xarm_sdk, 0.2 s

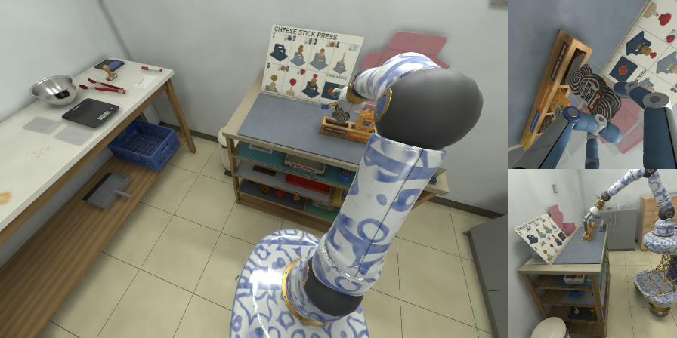R 657 -173 961, 64 -21 -74, 71 -22 67, 62, tips 0 28 102, 39 22 147, -39 22 147. Base. Camera 12 154 1436, 58 2 -82, 4 -100 0
arm.set_servo_cartesian([657.3, -173.2, 961.1, 137.9, 0.7, 72.3])
arm.set_gripper_position(370)
arm.move_thumb(0.0, 28.0, 102.4)
arm.move_index(38.6, 21.8, 146.8)
arm.move_middle(-38.7, 21.8, 146.8)
base.move(0.0, 0.0, 0.0)

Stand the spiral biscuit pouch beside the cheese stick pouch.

arm.set_servo_cartesian([657.3, -173.2, 961.2, 137.9, 0.7, 72.3])
arm.set_gripper_position(358)
arm.move_thumb(0.0, 27.8, 102.1)
arm.move_index(36.9, 21.1, 146.2)
arm.move_middle(-37.9, 21.1, 146.2)
base.move(-0.1, 0.0, 0.0)
